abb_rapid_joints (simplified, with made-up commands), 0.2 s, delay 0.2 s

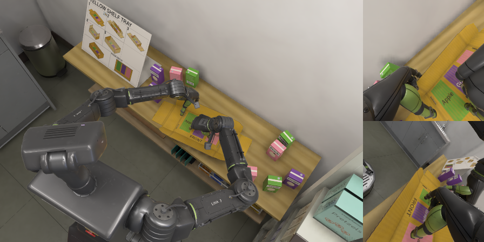R joints 58 36 -72 79 92 -56 -62, 519 -116 839, 13 -2 -99, 1 100 -2, 61, tips 15 -5 125, 15 99 126, 6 44 74, -9 41 66, -21 39 59. L joints 67 4 -76 55 47 -65 40, 608 -11 853, -17 5 -98, -96 22 18, 62, tips 15 6 124, 15 -100 125, 6 -43 74, -10 -40 66, -21 -39 59. Torso joints 457. Base. Camera -56 -364 2116, 41 24 -88, 49 -87 -1
T_ROB_R: MoveAbsJ [58.3,35.9,-72.3,78.8,92.4,-56.2,-61.6], v10, fine, tool0;
T_ROB_R: g_MoveTo 61.2;
T_ROB_R: Set_thumb [15.0,-4.8,124.8];
T_ROB_R: Set_index [15.1,98.9,125.8];
T_ROB_R: Set_middle [6.3,43.8,74.0];
T_ROB_R: Set_ring [-9.5,40.5,65.6];
T_ROB_R: Set_little [-21.2,39.5,59.4];
T_ROB_L: MoveAbsJ [66.8,4.4,-76.1,54.6,47.3,-64.6,39.5], v10, fine, tool0;
T_ROB_L: g_MoveTo 62.1;
T_ROB_L: Set_thumb [15.4,5.5,124.3];
T_ROB_L: Set_index [14.9,-99.8,125.0];
T_ROB_L: Set_middle [6.0,-43.4,74.2];
T_ROB_L: Set_ring [-9.6,-40.0,66.2];
T_ROB_L: Set_little [-21.5,-39.2,59.4];
Set_torso [457.5];
Set_base [0.0,0.0,0.0];

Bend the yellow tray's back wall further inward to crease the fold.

T_ROB_R: MoveAbsJ [57.4,38.1,-74.5,87.6,84.5,-52.4,-53.8], v200, fine, tool0;
T_ROB_R: g_MoveTo 61.7;
T_ROB_R: Set_thumb [14.5,-4.8,124.4];
T_ROB_R: Set_index [15.4,99.3,125.7];
T_ROB_R: Set_middle [6.4,43.9,73.9];
T_ROB_R: Set_ring [-9.5,40.5,65.3];
T_ROB_R: Set_little [-20.6,39.6,58.9];
T_ROB_L: MoveAbsJ [66.7,3.8,-76.1,53.5,47.3,-64.2,39.2], v30, fine, tool0;
T_ROB_L: Set_thumb [15.4,5.6,124.3];
T_ROB_L: Set_index [15.0,-99.6,125.1];
T_ROB_L: Set_middle [6.0,-43.3,74.8];
T_ROB_L: Set_ring [-9.7,-40.1,66.7];
T_ROB_L: Set_little [-21.4,-39.3,59.3];
Set_base [-0.1,0.1,0.0];
